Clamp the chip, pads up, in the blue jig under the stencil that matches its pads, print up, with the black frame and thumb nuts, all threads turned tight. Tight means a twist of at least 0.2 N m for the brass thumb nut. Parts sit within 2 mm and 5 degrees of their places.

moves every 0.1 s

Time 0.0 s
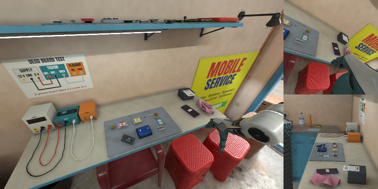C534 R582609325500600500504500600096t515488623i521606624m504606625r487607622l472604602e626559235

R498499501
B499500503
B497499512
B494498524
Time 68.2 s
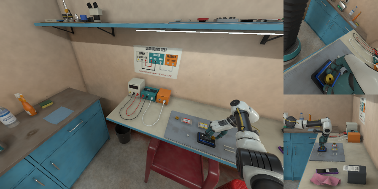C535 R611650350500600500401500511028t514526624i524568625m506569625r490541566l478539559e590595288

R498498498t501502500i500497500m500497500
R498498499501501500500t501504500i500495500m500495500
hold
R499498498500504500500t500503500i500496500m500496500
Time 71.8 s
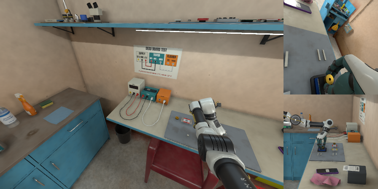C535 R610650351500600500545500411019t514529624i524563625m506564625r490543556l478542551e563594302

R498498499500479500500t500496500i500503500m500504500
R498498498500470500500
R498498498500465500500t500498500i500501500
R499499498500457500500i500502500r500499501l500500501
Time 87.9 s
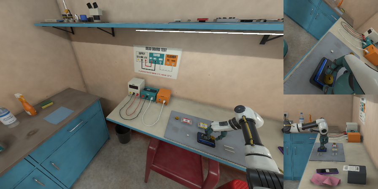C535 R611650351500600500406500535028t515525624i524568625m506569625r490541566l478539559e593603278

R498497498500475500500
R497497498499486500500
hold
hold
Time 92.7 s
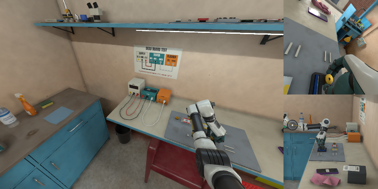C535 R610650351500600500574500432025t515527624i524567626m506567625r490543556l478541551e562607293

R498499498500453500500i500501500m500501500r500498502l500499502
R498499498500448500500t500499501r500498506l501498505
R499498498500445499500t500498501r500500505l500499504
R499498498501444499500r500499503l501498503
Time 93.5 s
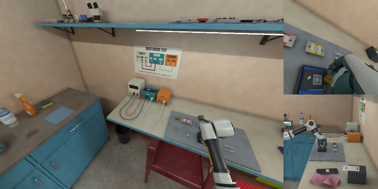C534 R610650351501600500575500567027t515525625i524568626m507568625r490541563l478539558e577627258

R499498499500446501500r500500502l501500501
R499498499500448501500r500500502
R500497500501450502500
R500498500500452502500
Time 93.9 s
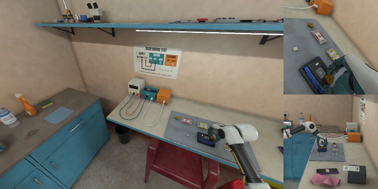C534 R610650351502600499506500600028t515525625i524568626m507568625r490541565l479539559e595618250

R500497500500453501500
R500497500500454501500
R501498500500453501500
R501498500500452501500
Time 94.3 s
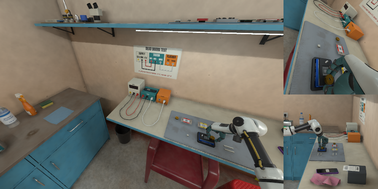C534 R610650351501600500434501575028t515525625i524568626m507568626r490541565l479539559e599610261

R499497500500456501500
R498497500500463500500
R499497499500468500500
R499497499499471500500
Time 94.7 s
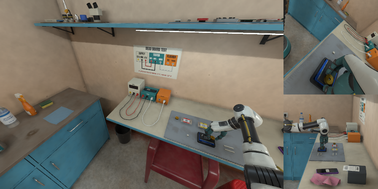C535 R611650351500600501404500527028t515525625i524568626m507568626r490541565l479539559e592601280

R498497498499482500500
R497497498
R499498497500499499500
hold
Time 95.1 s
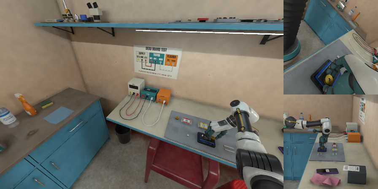C535 R611650351500600500401500512028t515525625i524568626m507568626r490541565l479539559e590595287

hold
Rt500506500i500494500m500494500
R499498499500501500500
R499498498500502500500t500502500i500499500m500499500
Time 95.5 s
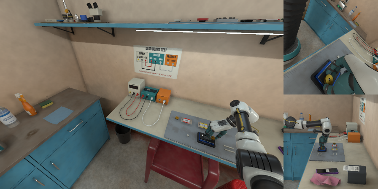C535 R610650351500600500401500512021t515529625i524564626m507565626r490541565l479539559e589595288

R499498498500504499500t500506498i499498499m499498498
R499498498500514499500t501511496i499495498m499495497r500500497l500500498
R499498498500525500500t501513496i499493498m499493497l501500497
R499498497500530500500m500494498
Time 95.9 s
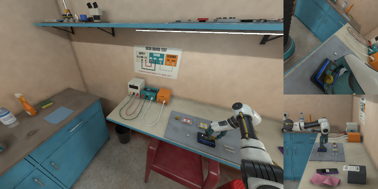C535 R611650351501600500405501531019t515531624i524564625m506565625r490541563l479539558e593602279

R499497498500535500500t502512497i499493498m500493498r500500497l501501497
R499498498501542500500
R498498498501547500500r500500497l500500498
R498497498501547500500r500500497l500500498
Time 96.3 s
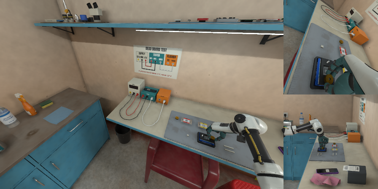C535 R610650350501600499432501573018t514531624i524564625m506565625r490541561l479540555e599611259

R498498499501546500500
R498498500501546500500r499501497l500501498
R498498500501547500500
R498498500500549500500
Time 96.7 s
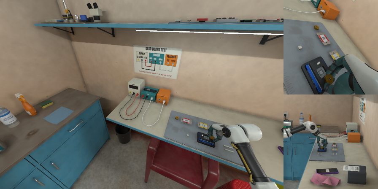C534 R610650351500600500502500600018t514531624i524564625m506564625r490541557l479540552e594619250

R498498500500551499500r500501499l500501499
R499498500500554499500
R499498500500555499500
R499498500499555499500
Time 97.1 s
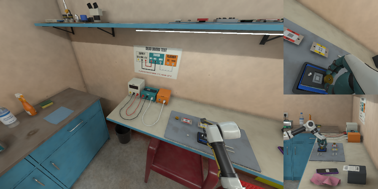C534 R610650351499600501570500571018t513531624i524564625m506565625r490542556l478541551e576628258

R499498500499556499500
R499497501499556499500t506513496r500501499l500501499
R499497500499556499500
R499497500499546499500
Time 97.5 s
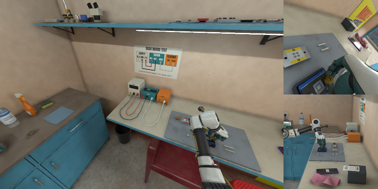C535 R610650351499600501600501497018t511531624i524563625m506565625r490543556l478542551e563623276

R499497499499524499500t508513496
hold
Rt510513497m500492497
hold
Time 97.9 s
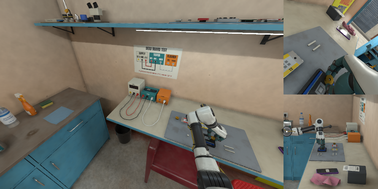C535 R610650351500600500597500477018t511531624i524562625m506565625r490543555l478542551e561620281

R498497498t506507498i499497499m500496498
Rt500501500i500499500m499500500
R497498497500498500500t499498500i500502500m499502500
R497498497500495500500t499496500i500504500m500504500
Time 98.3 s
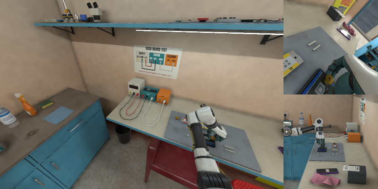C535 R610650350501600500598500479021t511529624i525565625m506567626r490543555l478542551e561620281

R498498498499490500500t500496500m500504500
R499498499500481500500
R499498499500471500500i499501500m500501500
R500498498500462500500
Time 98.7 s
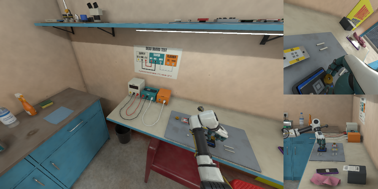C535 R610650350500600500599500512028t511526624i524568625m506570626r490543555l478542551e563624275

R500498498500456500500
R500499498500455500500t501499500r500498502l500499502
R500498499500454500500t503499500i500501500r500499504l500499503
R500498499501454501500r500499503
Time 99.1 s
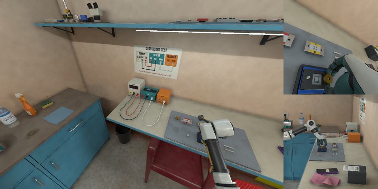C534 R610650350501600499570500571029t513525624i524568625m506570626r490541558l478541553e574628260

R499497499501463501500l500500503
R499497499501481500500t501499500r500500502l501498504
Rl501499503
R498499500t501500500r500498504
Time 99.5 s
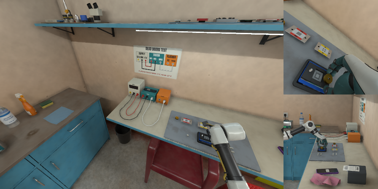C534 R610650350501600500550499587030t514524624i524569625m506570626r490541561l478540557e582626254

Rr500498504l500500502
hold
Rr500500502
R500499500l501500501
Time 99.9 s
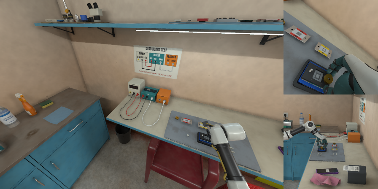C534 R610650350501600500550500586030t514524624i524569625m506570626r490539564l478540558e583626254

R500499500r500501501
Rr500501501
Rl500499501
hold
Rt501504500i500496500m500495499
Rm500496499
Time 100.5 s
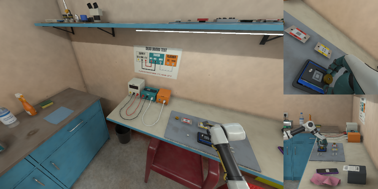C534 R610650350501600500550500586026t515526624i524567625m506568625r490540566l479539560e583626254

Rt501509498i499496499m500495498r500500499l500500499
Rt500506500i500501500m500496500r500500501l501500500
Rt500499501i500501500m500497501
Rt500499500i500499500m500501501r500500501
Rt501511497i499493499m500496498r500500498l500501498
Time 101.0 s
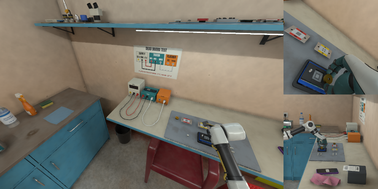C534 R610650350501600500550499586022t515529624i524567625m506565625r490540566l479539560e583626254

Rt501514496i499492498m500494497r500500497l500500497
Rt501511497i499494498m500495498
R499498499500503500500t501513496i499493498m500495498r500500497l500500497
R499498499500508501500t502516494i499491497m499493497r500500497
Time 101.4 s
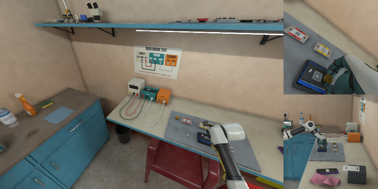C534 R610650350500600500553500585018t515531623i524565625m506564624r491540562l479539556e582626254

R499498499500511500500t502517494l501501498
R499498500500511500500t503518494i498489497m499491497r500500497l501501498
R499498500500511500500t503519494m500491497l500501498
R498498500500512500500t504517495m500493498r499500497l500500498
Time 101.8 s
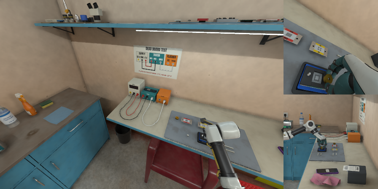C534 R610650350500600500565500576017t513532623i524565625m505562624r491540559l479540554e578627257

R498499499499512500500t505520493i498488497m500492497r499501498l500500498
R499499499499511500500t506523491i498487496m500490496l500501498
R499499499500511500500t508526490i498486495m500489495r500501499
R499499499500511499500r500501499l500501499
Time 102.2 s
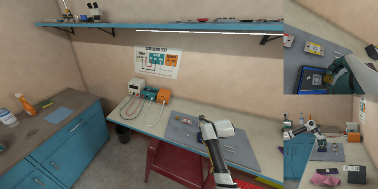C535 R610650350500600500576500564016t511532623i525564625m506563624r490541557l479541551e574628260

R499499499500512499500m500489495r500501499
R499498499500512500500t510525490r500501499
R499498499500512500500
R499498499500511500500t512525490r500501499
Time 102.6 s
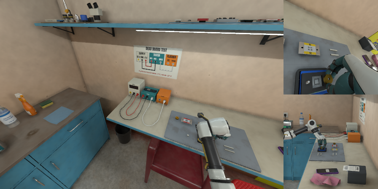C535 R610650350500600500587500549015t509533623i525563625m507563624r490542556l478542551e570628263

R498498499500512500500
R498498499499512500500t514525489i496486495
R498498499499512500500
R498498499500512500500t515525489m499488495
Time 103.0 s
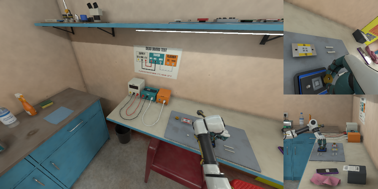C535 R610650350500600500594500534015t510533623i525564625m507563624r490543556l478542551e567627267

R499498499500512500500
R499498499500511500500
R498498500500507500500t516526489
R498498500
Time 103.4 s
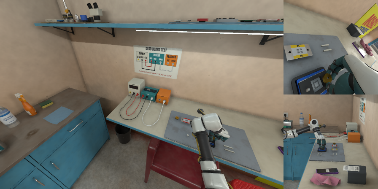C534 R610650350500600500598500522013t512534622i524565625m506559623r490543556l478542551e565626271

R498498501500501500500t515525490i497483494m499494497
hold
Rt511520493i497485495m500496498
Rt504507498i498494498m501499500
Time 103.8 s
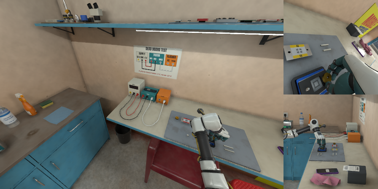C534 R610650350500600499598500521012t513535623i524566625m505557622r490543556l478542551e565626271

Rt500498500i499500500m501502501
Rt500496500i500502500m500504501
Rt500495500i500504500m500506501
Rt502488501i500510500m500513501r500498503l501498502
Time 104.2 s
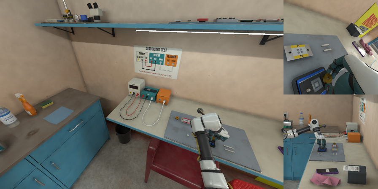C534 R610650350500600499598500521022t512530623i524570625m506563624r490543556l478541551e565626271

Rt503488501i500507500m501515501r500498506l500498505
Rt502492501i500502500m501512501r500499505l501498505
Rm500503501r500500503l500499503
Rt501500501r500500502l500500502
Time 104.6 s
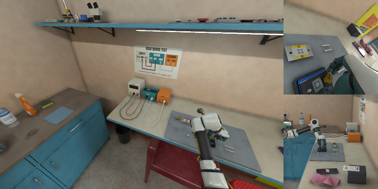C535 R610650350500600500598500521040t514520624i524574625m506575625r490541562l479539556e565626271

Rr500500502l500500502
Rm500499500r500500502
Rr500500502l500500502
Rr500500502
Rr500500502l500500502
hold
R498498499
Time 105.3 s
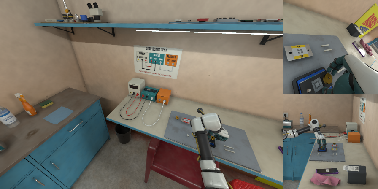C535 R610650350500600499598500521039t515520625i524574625m506574625r490541566l478539560e565626271

hold
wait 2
R499497500t500503499i499499500m500499500
R499497501500499500500t501513498i499494499m500495499r500500499l501500498
R499497501500496500500t500505499i500498500m500498500r500499500l501500500
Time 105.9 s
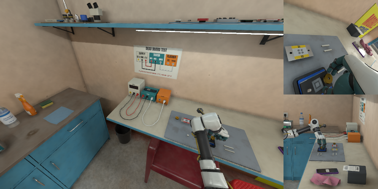C535 R610650350500600499598500521036t515522624i524573625m506573625r490541566l478539560e565626271

R499498500501493500500t501513497i500493499m500494498r500500498l501500498
R499498499501484500500t500501500i500499500m500499500r500500501l500500501
R499498498500475500500t500509498i499495499m500495499r500500498l500501498
R500498498500469500500t499493502i500502501m500501502r500500501l500500501
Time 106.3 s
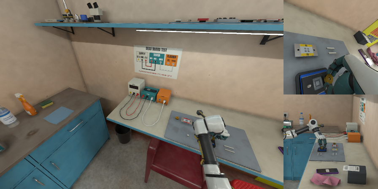C535 R610650351500600500590500543022t516531623i523568625m506568624r490540565l479539559e568627266

R500498498500464500500t499491502m500501501
R500498499501462500500t499490502
R499498499501464500500t500496500
R499498499501477500500t500501500
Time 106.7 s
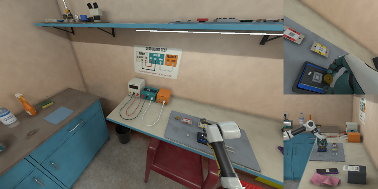C534 R610650351500600500561500579032t515523625i523569626m506569625r490540566l479539559e580627256

hold
hold
hold
Rt500507500i500493500m500494500
